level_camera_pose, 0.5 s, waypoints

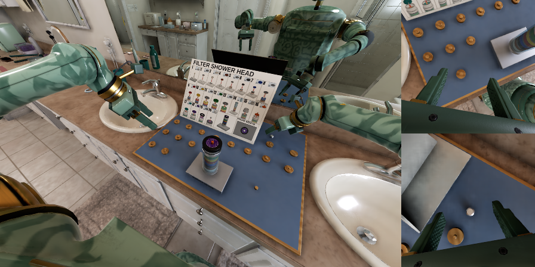R 345 427 447, -11 88 46, 97 0 25, 76. L -167 287 353, 43 88 19, 41 -1 -91, 64. Base. Camera 494, 0 71 70, 100 0 0
R586607362489588546597500525076 L458572338543588519541499409064 B500500500

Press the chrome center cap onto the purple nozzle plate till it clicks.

R586610362488588546597500525036
